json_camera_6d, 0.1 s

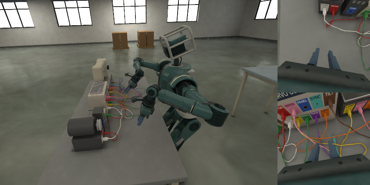R -113 -8 1289, -58 76 29, -13 -43 89, 29. L 4 165 823, -35 83 45, 7 -45 89, 29. Base. Camera 672, -3 -89 -45
{"right": {"position": [-0.113, -0.008, 1.289], "rotation": [-0.805, -0.479, -0.350, -0.131, -0.432, 0.892], "gripper": 0.029}, "left": {"position": [0.004, 0.165, 0.823], "rotation": [-0.936, -0.338, -0.099, 0.069, -0.451, 0.890], "gripper": 0.029}, "base": [0.000, 0.000, 0.000]}

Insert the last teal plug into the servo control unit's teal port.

{"right": {"position": [-0.106, 0.002, 1.337], "rotation": [-0.798, -0.482, -0.363, -0.144, -0.432, 0.890], "gripper": 0.029}, "left": {"position": [0.004, 0.164, 0.823], "rotation": [-0.936, -0.338, -0.099, 0.068, -0.450, 0.890], "gripper": 0.029}, "base": [0.000, 0.000, 0.000]}
